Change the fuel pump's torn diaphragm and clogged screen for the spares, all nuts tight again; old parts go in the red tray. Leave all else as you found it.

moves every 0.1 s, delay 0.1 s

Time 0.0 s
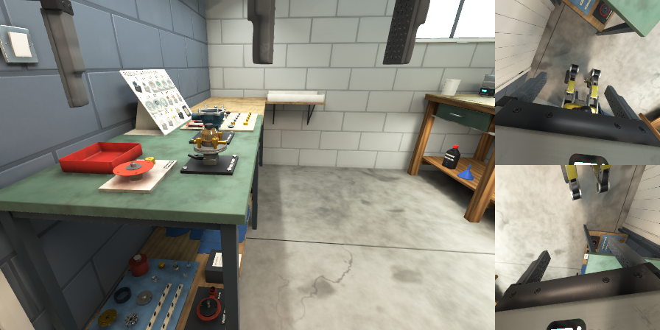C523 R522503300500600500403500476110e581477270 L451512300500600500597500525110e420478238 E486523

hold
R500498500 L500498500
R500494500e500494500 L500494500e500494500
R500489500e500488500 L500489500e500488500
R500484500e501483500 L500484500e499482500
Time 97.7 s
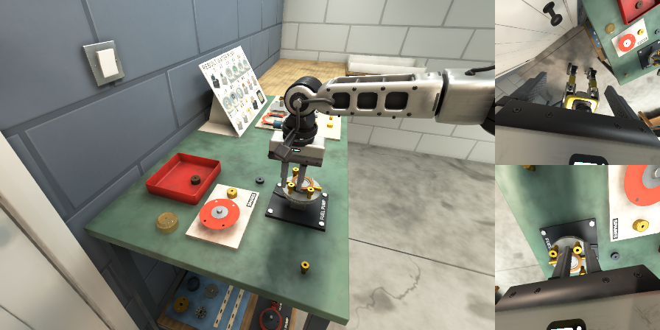C536 R531595353500600500408500539024e591528316 L438506289500600500591500543110e419473223 E475536

R500500500500560500500e501497499
R500500500500560500500
R500500500500559500500
R500500500500559500500
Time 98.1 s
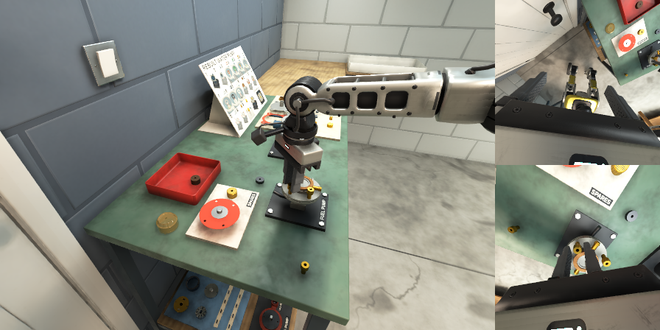C536 R530595353500600500472500596024e591528316 L438506289500600500591500543110e419473223 E475536

R500500500500560500500e499496500
R500500500500560500500
R500500500500560500500
R500500500500560500500
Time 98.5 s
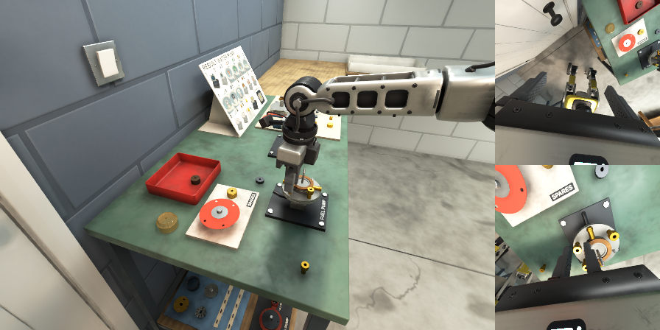C536 R530595353500600500557500582024e591527316 L438506289500600500590500543110e419473223 E475536

R500500500500559500500e499497500
R500500500500559500500
R500500500500560500500
R500500500500560500500
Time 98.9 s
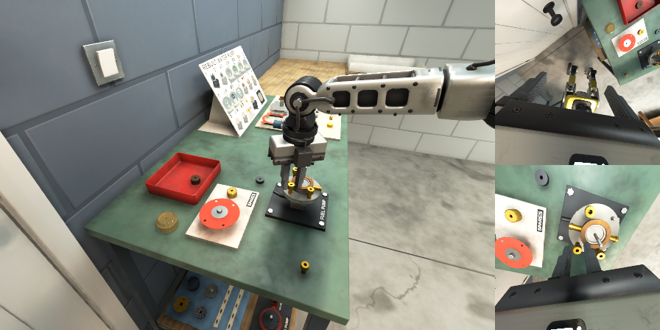C536 R531595353500600500598500519024e591526316 L438506289500600500590500543110e419473223 E475536

R500500500500560500500e499496500
R500500500500559500500
R500500500500559500500
R500500500500560500500
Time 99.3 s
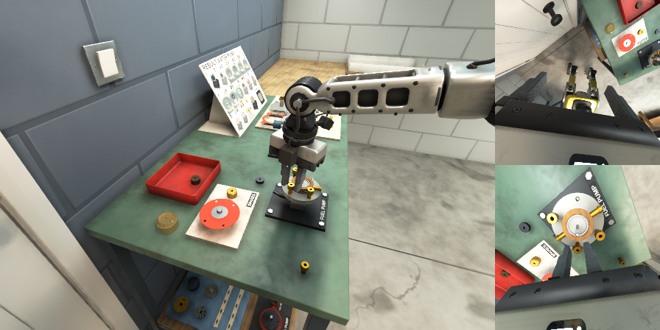C536 R531595353500600500568500427024e591525316 L438506289500600500591500543110e419473223 E475536

R500500500500560500500e497496501
R500500500500551500485
R500500500500510500500
R500500500500466500500
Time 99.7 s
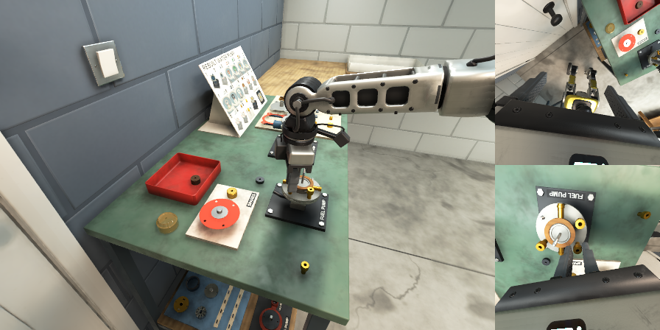C536 R531595353500600500491500400014e591524316 L438506289500600500590500543110e419473223 E475536

R500500500500445500500
R500500500500441500500
R500500500500440500500e500500500
R500500500500440500500
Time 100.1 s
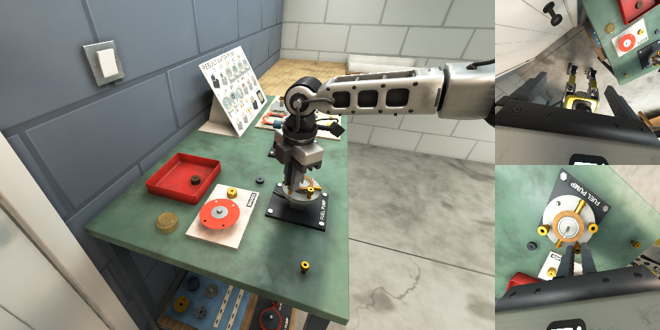C536 R531595353500600500544500410014e591526316 L438506289500600500590500543110e419473222 E475536

R500500500500440500500
R500500500500440500500
R500500500500440500500e500500500
R500500500500441500500
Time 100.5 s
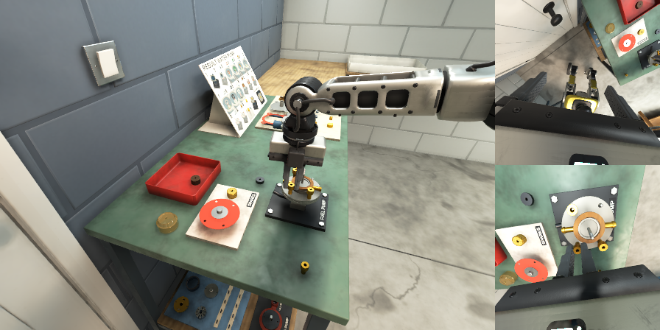C536 R531595353500600500599500490014e591527316 L438506289500600500590500543110e419473223 E475536

R500500500500441500500
R500500500500440500500
R500500500500440500500e500500500
R500500500501440500500
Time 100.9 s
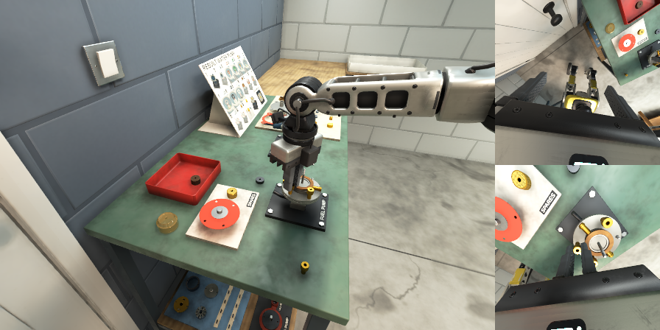C536 R530595353500600500571500571014e591527316 L438506289500600500590500543110e419473222 E475536

R500500500501440500500
R500500500500440500500
R500500500500441500500e498499501
R500500500500441500500
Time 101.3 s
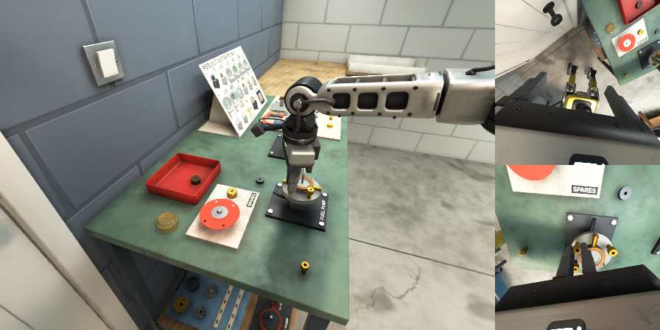C536 R530595353500600500500500600014e592528316 L438506289500600500590500543110e419473222 E475536

R500500500500440500500
R500500500500440500500
R500500500500440500500
R500500500500440500500e500499500
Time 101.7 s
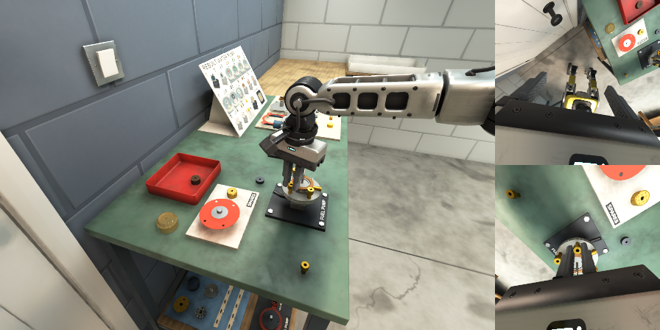C536 R531595353500600500416500554014e592529316 L438506289500600500590500543110e419473222 E475536

R500500500500441500500
R500500500500441500500
R500500500500440500500
R500500500500444500500e500500500
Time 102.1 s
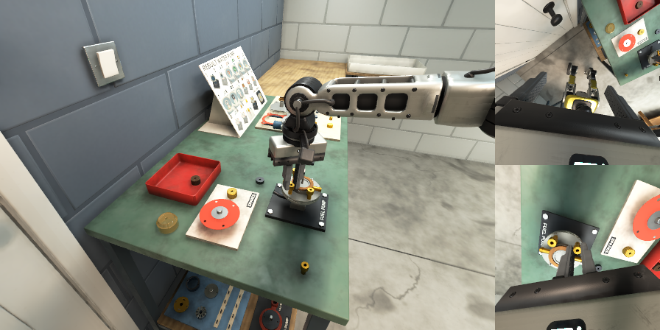C536 R531595353500600500405500469014e592529316 L438507289500600500590500543110e419473222 E475536

R500500500500465500500
R500500500500487500500
hold
hold
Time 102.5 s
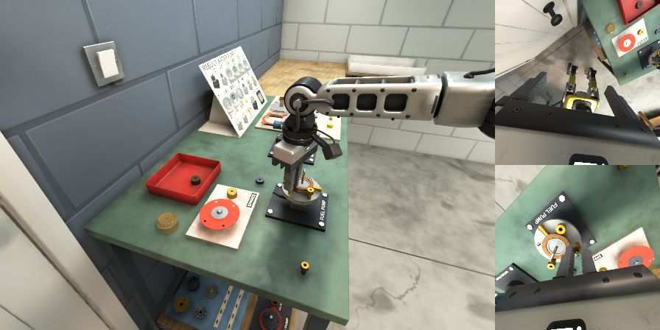C536 R531595353500600500434500425014e592529316 L438507289500600500590500543110e419473222 E475536

R500500500500525500510
R500500500500550500500
R500500500500559500500e499496500
R500500500500560500500
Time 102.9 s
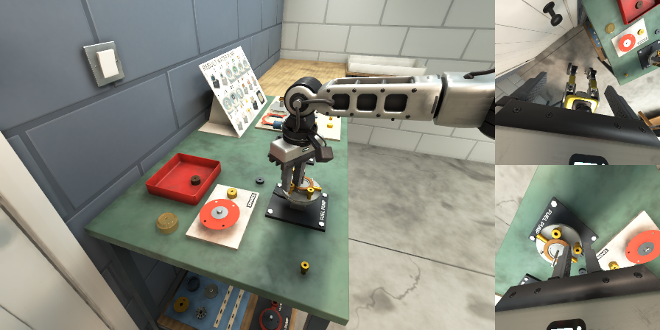C536 R531595353500600500412500452024e592530316 L438507289500600500590500543110e419473222 E475536

R500499500500560500500
R500500500500560500500
R500500501500560500500
R500500500500559500500e499496500
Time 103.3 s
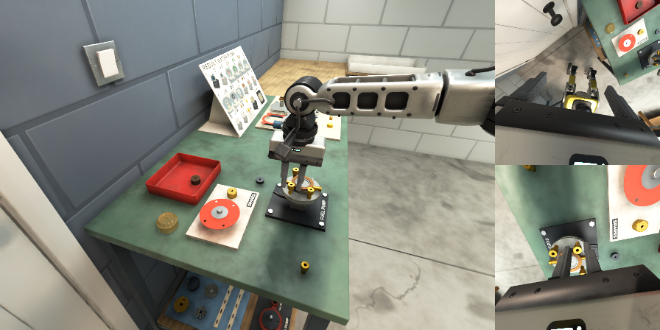C536 R531595353500600500408500539024e592529316 L438506289500600500591500543110e419473222 E475536

R500500500500559500500
R500500500500560500500
R500500500500560500500
R500500500500560500500
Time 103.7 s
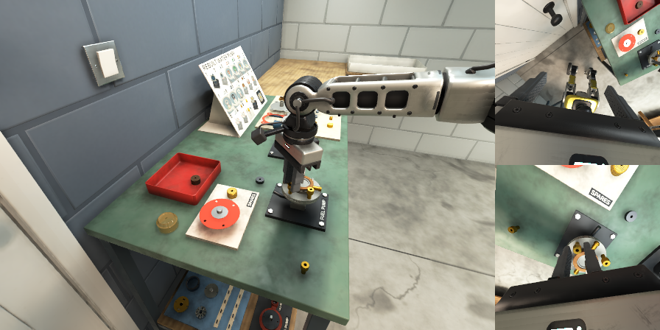C536 R530595353500600500461500592024e591528316 L438506289500600500591500543110e419473223 E475536

R500500500500560500500e499496500
R500500500500560500500
R500500500500559500500
R500500500500559500500
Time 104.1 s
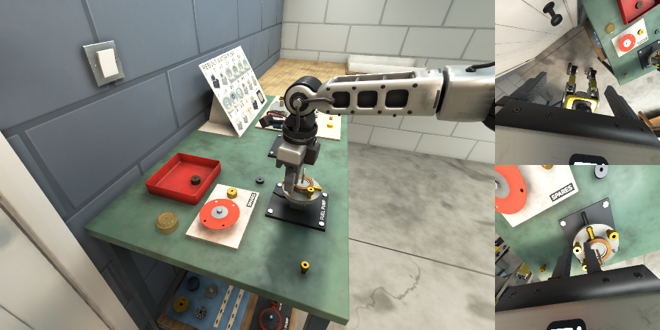C536 R530595353500600500558500582024e591527316 L438506289500600500590500543110e419473223 E475536

R501500500500560500500
R500500500500560500500e499496500
R500500500500560500500
R500500500500560500500
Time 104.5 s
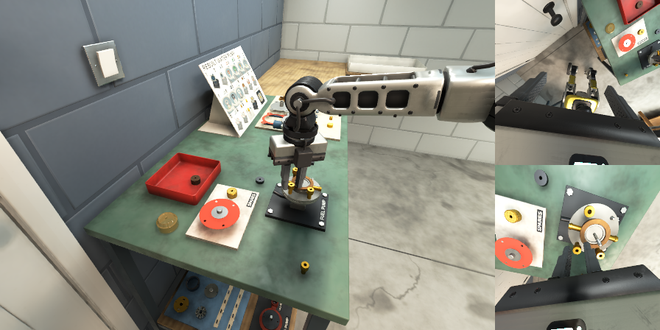C536 R531595353500600500600500507024e591527316 L438506289500600500591500543110e419473222 E475536

R500500500500559500500
R500500500500559500500e497496501
R500500500500560500500
R500500500500560500500
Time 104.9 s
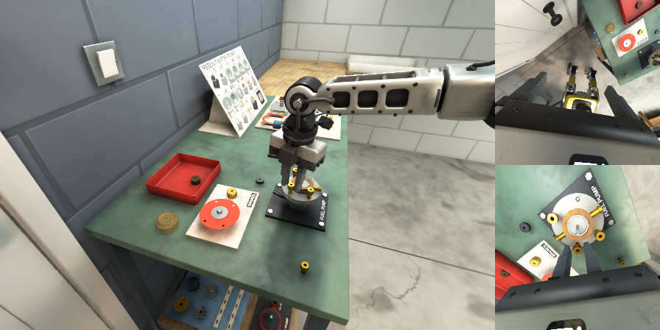C536 R531595353500600500568500427024e591526316 L438506289500600500590500543110e419473222 E475536

R500500500500560500500
R500500500500552500485
R500500500500510500500e499497500
R500500500500465500500
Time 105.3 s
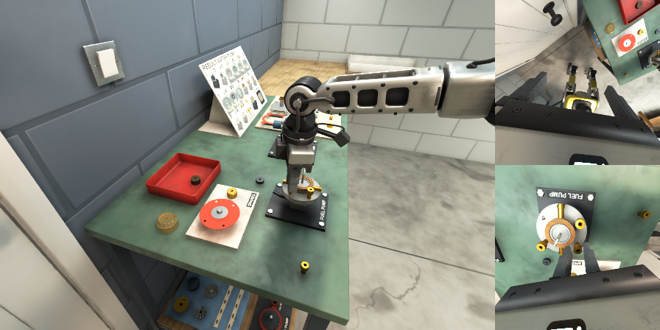C536 R531595353500600500498500400022e591525316 L438506289500600500590500543110e419473222 E475536

R500500500500444500500
R500500500500441500500
R500500500500441500500
R500500500500440500500e498499501
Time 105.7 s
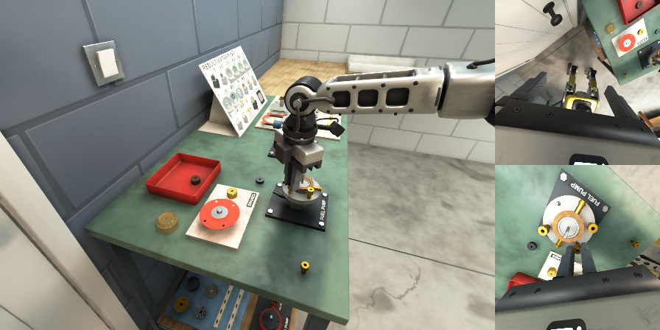C536 R531595353500600500554500416014e591526316 L438506289500600500590500543110e419473222 E475536

R500500500500440500500
R500500500500440500500
R500500500500440500500
R500500500500441500500
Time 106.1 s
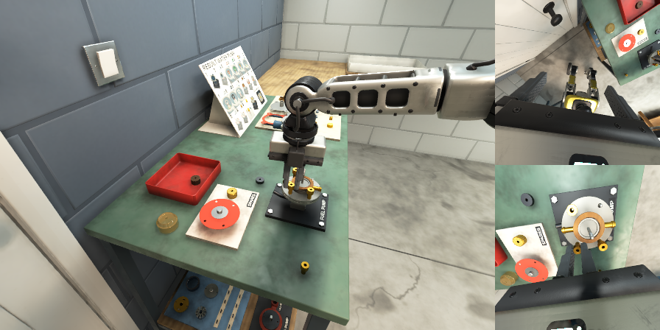C536 R531595353500600500599500489014e591526316 L438506289500600500590500543110e419473222 E475536

R500500500500441500500e500500500
R500500500500440500500
R500500500500440500500
R501500500500440500500
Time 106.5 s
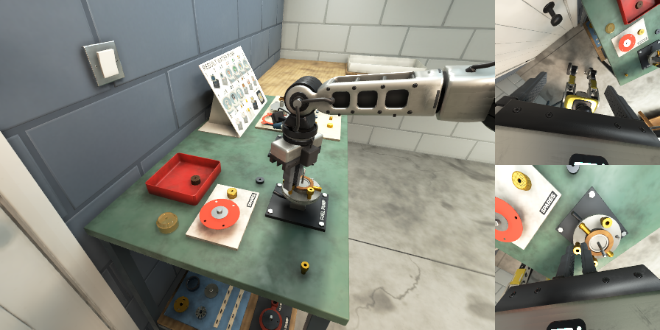C536 R530595353500600500571500570014e591527316 L438506289500600500591500543110e419473223 E475536

R501500500500440500500e500500500
R501500500500441500500
R500500500500441500500
R501500500500440500500
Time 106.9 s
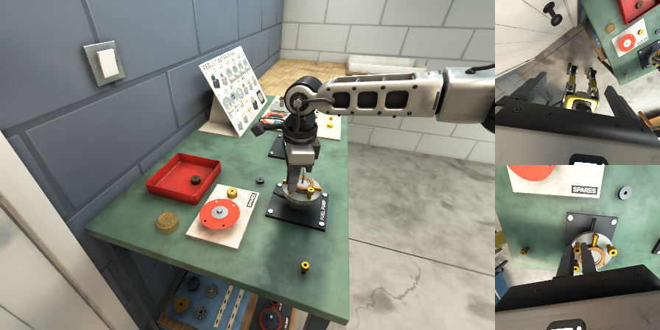C536 R531595353500600500490500600014e592528316 L438506289500600500590500543110e419473223 E475536

R501500501500440500500e500500500
R501500501500440500500
R500500501501441500500
R500500501501441500500
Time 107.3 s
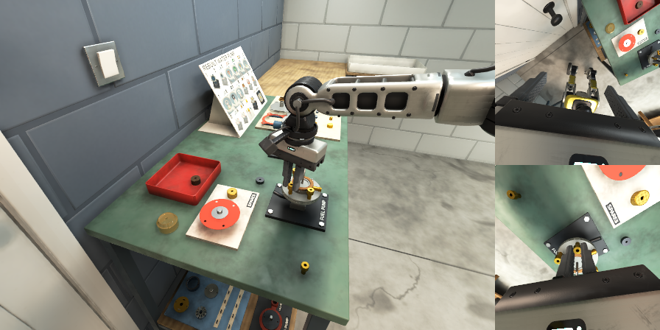C536 R531595353500600500416500554014e592529316 L438507289500600500591500543110e419473223 E475536

R500500501500440500500e500500500
R500500501500440500500
R500500501500440500500
R500500501500444500500e500500500
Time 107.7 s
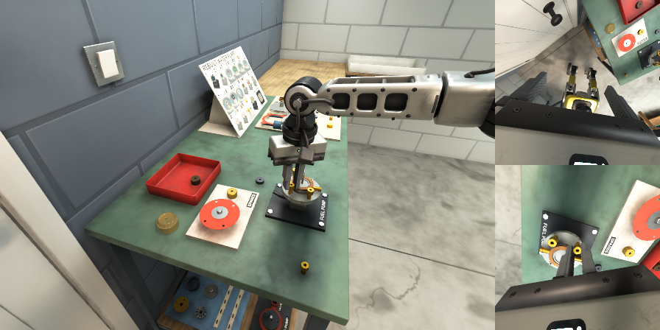C536 R531595353500600500405500469014e592529316 L438507289500600500590500543110e419473223 E475536

R500500501501465500500
hold
R500500501500498500500
hold
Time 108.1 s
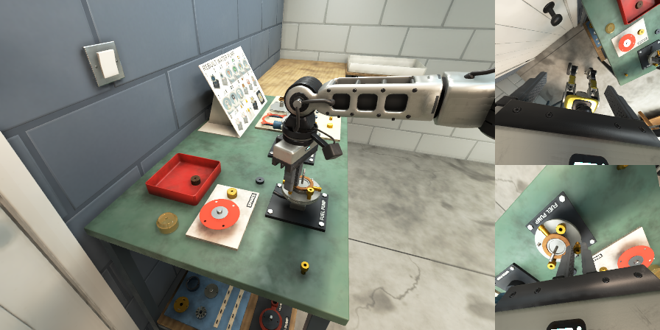C536 R531595353500600500434500425014e592530316 L438507289500600500590500543110e419473223 E475536

hold
R500500501500525500510
R500500501500550500500
R500500500500560500500e499496500
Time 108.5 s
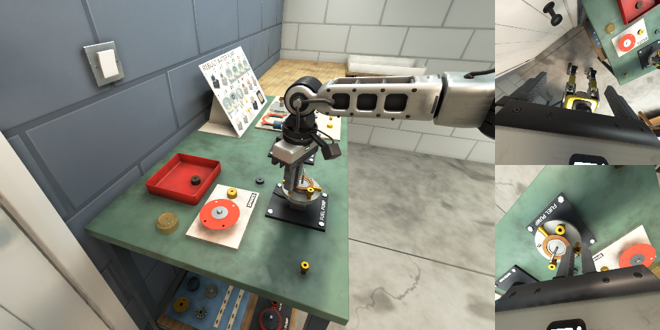C536 R531595353500600500425500434019e592530316 L438507289500600500590500543110e419473223 E475536

R500500499500560500500
R499500499500560500500
R500500500500560500500
R500500500500560500500
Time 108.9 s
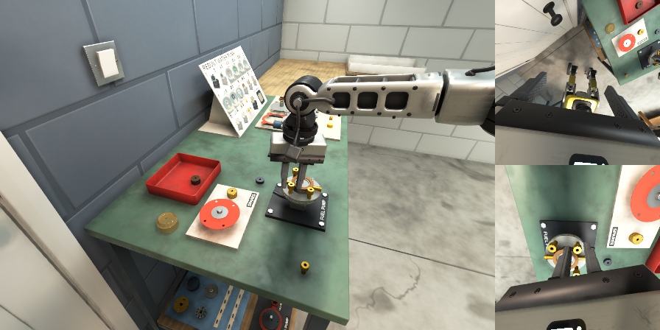C536 R531595353500600500402500518024e592529316 L438506289500600500591500543110e419473223 E475536

R500500500500560500500e499496500
R500500500500560500500
R500500500500560500500
R500500500500559500500
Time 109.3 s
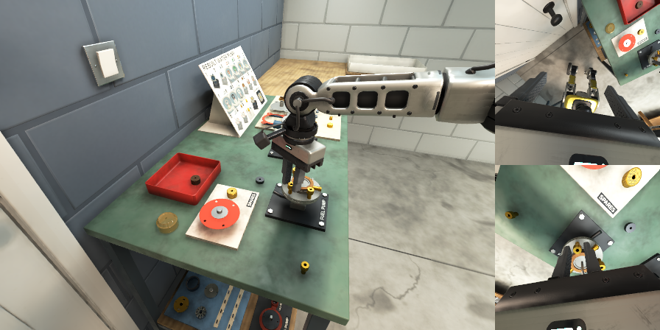C536 R530595353500600500452500588024e591528316 L438506289500600500590500543110e419473223 E475536

R500500500500559500500e501497499
R500500500500560500500
R500500500500560500500
R500500500500560500500
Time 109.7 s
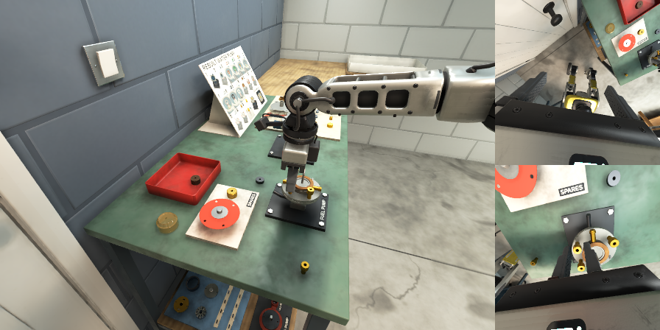C536 R531595353500600500538500592024e591527316 L438506289500600500591500543110e419473223 E475536

R500500500500560500500e499496500
R500500500500560500500
R500500500500560500500
R500500500500560500500
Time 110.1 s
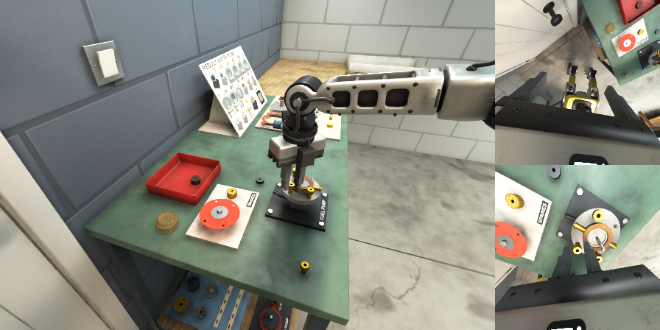C536 R530595353500600500596500528024e591526316 L438506289500600500591500543110e419473223 E475536

R500500500500551500485
R500500500500510500500e499497500
R500500500500466500500
R500500500500444500500
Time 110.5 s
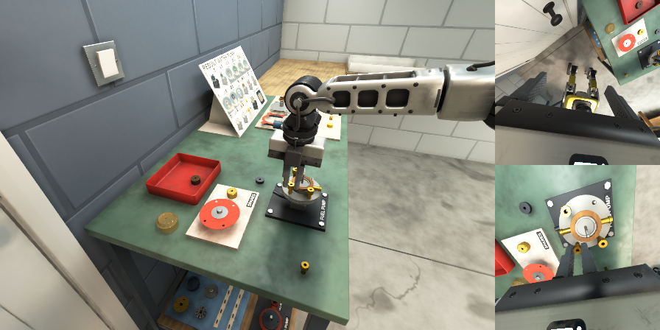C536 R531595353500600500595500470015e591526316 L438506289500600500590500543110e419473223 E475536

R500500500500440500500
R500500500500440500500e500500500
R500499500500440500500
R500499500500440500500
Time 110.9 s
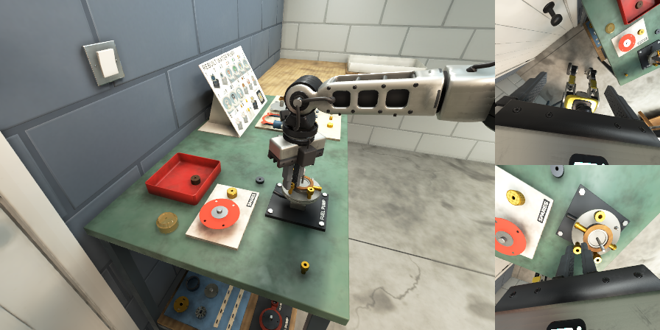C536 R530594353500600500585500552015e591527316 L438506289500600500590500543110e419473223 E475536

R500499500500441500500
R501499500500441500500e500500500
R501499500500440500500
R501499500501440500500
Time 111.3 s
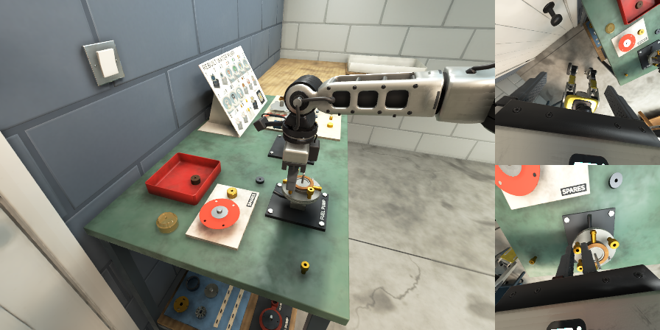C536 R530594353500600500513500599015e591527316 L438506289500600500590500543110e419473222 E475536

R501499500501440500500
R500498501500440500500e500499500
R500498501500440499500
R500498501501440500500
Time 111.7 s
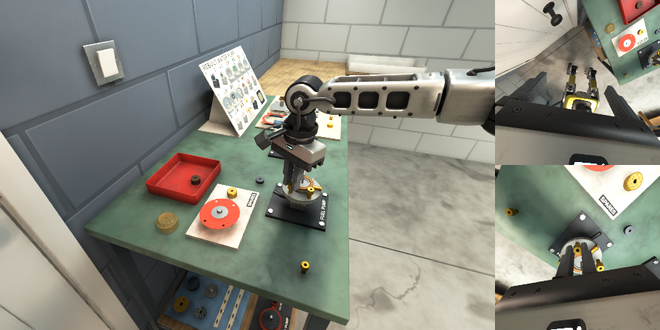C536 R531594353499600500431500572015e592528316 L438506289500600500591500543110e419473222 E475536

R501498501501440500500
R500498501501440500500e501498499
R500499500500440500500
R500499500500440499500
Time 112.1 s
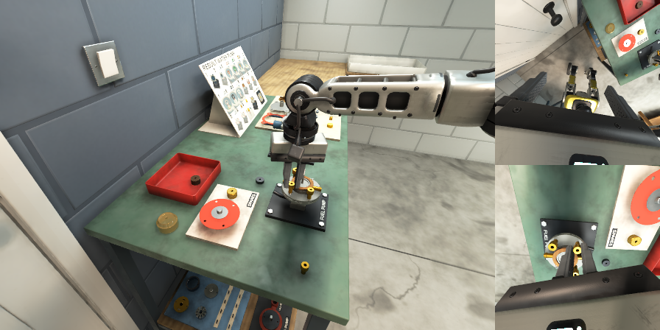C536 R531594353500600500400500502015e592529316 L438506289500600500590500543110e419473222 E475536

R500500500500445499500
R500500500500465500500
hold
R500500500500498500500
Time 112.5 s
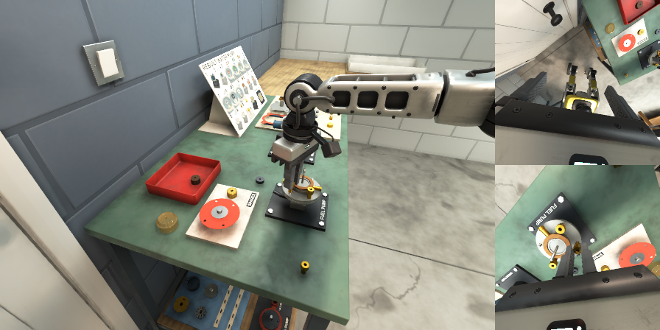C536 R531594353500600500433500426015e592529316 L438506289500600500591500543110e419473223 E475536

hold
R500498500
R500492500
R500483500
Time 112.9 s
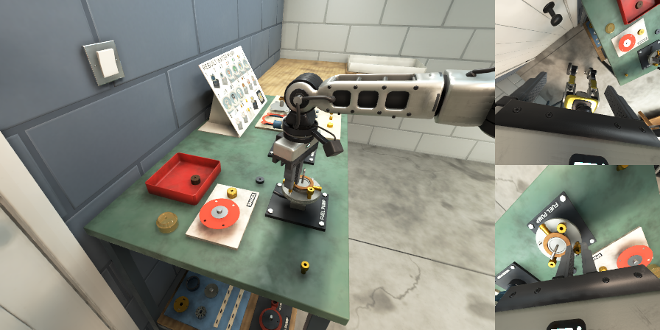C536 R531593353500600500434500425015e592529316 L438506289500600500591500543110e419473223 E475536

R500475500e501489498
R500470499500503500500
R502471494500518500500
R504476488500534500500
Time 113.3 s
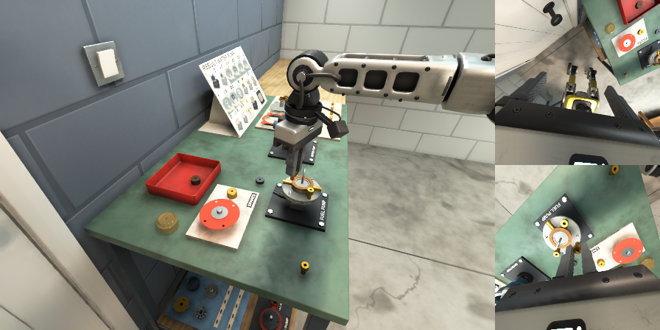C536 R531582352500600500430500428015e592526315 L438507289500600500591500543110e419473222 E475536

R505485484500546500500
R506493482500553500500e510496492
R507498481499556500500e512498491
R507499481499557500500e512500491
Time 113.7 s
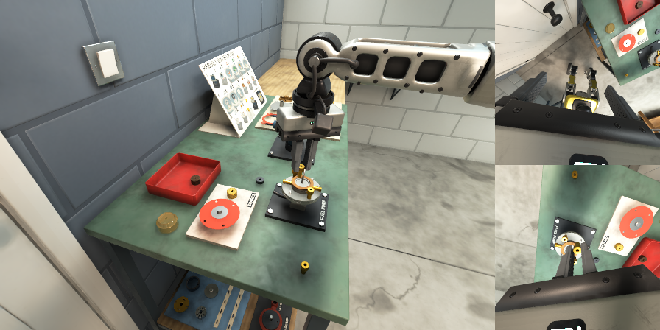C536 R533576345500600501400500491015e596523312 L438506289500600500590500543110e419473222 E475536

R506500481500557500500e512500491
R506501480500556500500e511500491
R506501480500556500500
R506501481500557500500
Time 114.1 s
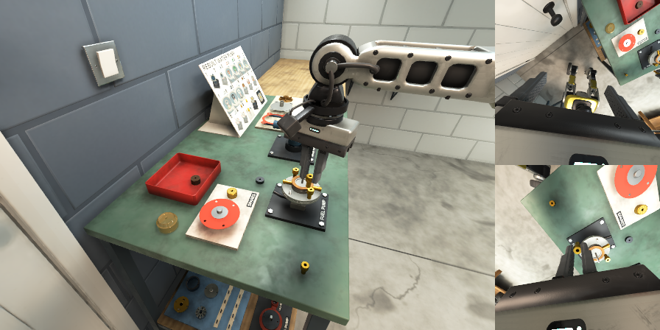C536 R536577337500600500427500568015e601523308 L438506289500600500591500543110e419473223 E475536

R506501482500557500500
R506504481500557501500
R507509481500557500500
R507516482499554500500e510505491
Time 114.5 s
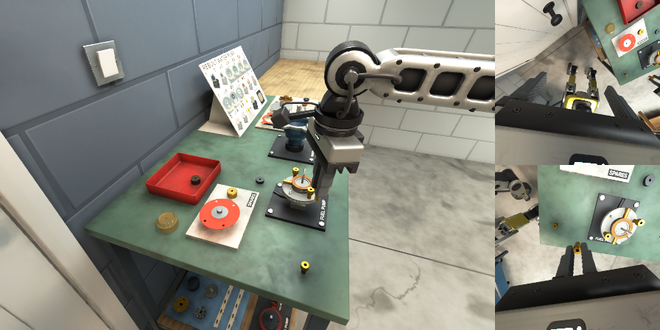C536 R539578328500600501503499600015e606526304 L438506289500600500591500543110e419473223 E475536

R505527485499543500500
R503537490500530500500
R501543495500516500500
R500544498
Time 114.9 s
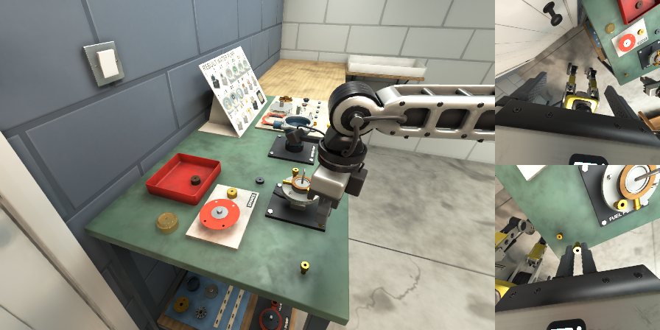C536 R541591323500600500556500583015e609529302 L438507289500600500590500543110e419473222 E475536

R500540500
R500534501
R500525500
R500517500
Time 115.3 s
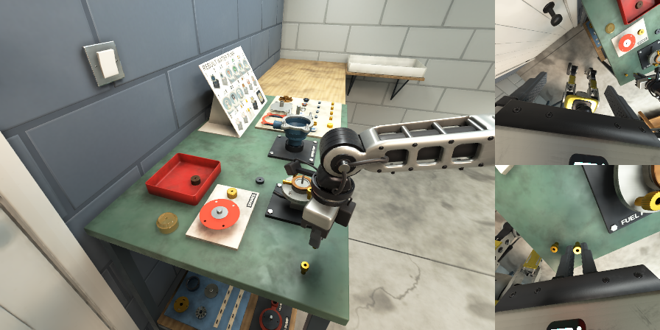C536 R541608323500600499558500582015e608533304 L438507289500600500590500543110e419473222 E475536

R500512500
R500509500e498498502
R500505500
R500501500500501500511
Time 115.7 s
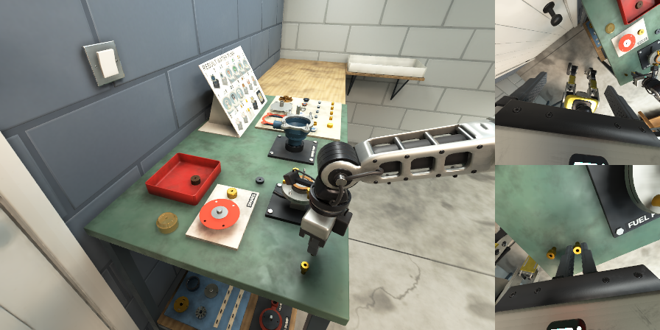C536 R541612323500600500558500582015e606534305 L438506289500600500590500543110e419473222 E475536

hold
hold
R500500500
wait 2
R500490500
